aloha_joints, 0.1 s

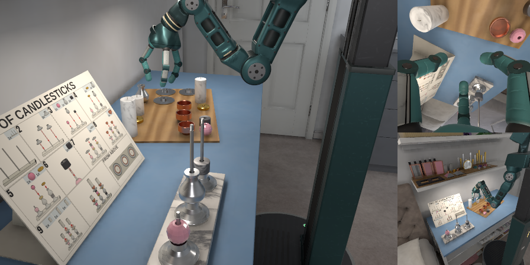R joints -17 14 130 -7 -98 -162, 459 116 977, 9 15 -98, -100 5 -9, 61, tips 0 -39 153, 34 19 152, -34 19 153. Torso joints 698. Base. Camera 112 1040 1285, 21 -87 -45, -97 -24 1
[-0.290, 0.238, 2.261, -0.126, -1.707, -2.827, 0.41, 0.000, -0.039, 0.153, 0.034, 0.019, 0.152, -0.034, 0.019, 0.153, 0.698, 0.000, 0.000, 0.000]

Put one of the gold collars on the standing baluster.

[-0.202, 0.271, 2.142, -0.189, -1.638, -2.806, 0.41, 0.000, -0.039, 0.153, 0.033, 0.019, 0.152, -0.034, 0.020, 0.153, 0.698, 0.000, 0.000, 0.000]
